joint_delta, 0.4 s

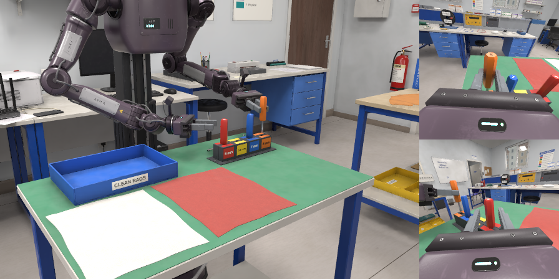R joints 2 34 -69 96 33 17 -155, 418 26 921, 76 64 5, 64 -77 0, 42. L joints -39 -4 11 120 -17 -2 1, 446 235 955, 97 -11 -21, -11 -99 0, 25. Torso joints 822. Base. Camera 1391 -730 1264, -76 58 -31, 61 79 1

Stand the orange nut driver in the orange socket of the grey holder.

L512502496453504533487475 B500500500
